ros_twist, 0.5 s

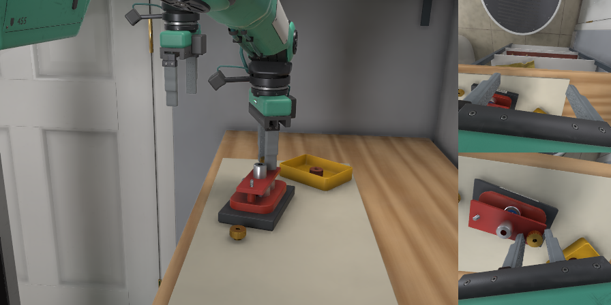R 494 80 86, 0 0 -100, -41 91 0, 34. L 313 151 181, 0 0 -100, 0 100 0, 110. Camera 621 -777 382, -21 93 -31, 97 23 1

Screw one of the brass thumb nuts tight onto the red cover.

right_twist: {linear: {x: 0.000, y: 0.000, z: -0.001}, angular: {x: 0.00, y: -0.01, z: 1.10}}
right_gripper: {position: 0.034}
left_twist: {linear: {x: 0.000, y: 0.000, z: 0.000}, angular: {x: 0.00, y: 0.00, z: 0.00}}
left_gripper: {position: 0.110}
